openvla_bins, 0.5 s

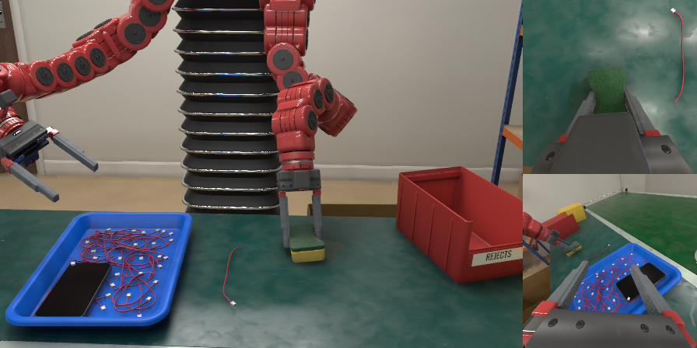R -329 9 926, 82 54 -20, -53 57 -62, 80. L 81 130 1041, 6 99 -10, -99 5 -10, 50. Camera 524, 0 -93 -37

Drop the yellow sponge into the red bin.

128 128 128 128 128 128 255 174 126 133 128 128 128 153
